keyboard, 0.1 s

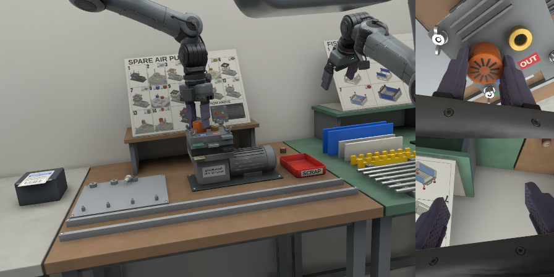R 428 133 1179, -3 79 61, -91 23 -34, 94. L -45 216 1050, 0 100 0, 81 0 -58, 39. Base. Camera 1268, -2 24 97, 100 9 0

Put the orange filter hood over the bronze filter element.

L> f3 x10
